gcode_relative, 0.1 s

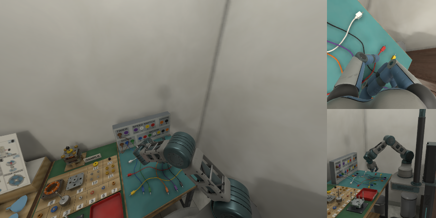R 434 -120 75, 0 -61 -79, -100 0 0, 18, tips 0 -20 159, -23 0 94, 0 18 158, 17 0 122. Base. Camera 22 126 760, 79 -35 -51, -41 -91 0

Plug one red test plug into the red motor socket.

G91 G1 X0.5 Y-14.0 Z-9.9 A-1.8 B0.0 C-0.9 S18.3
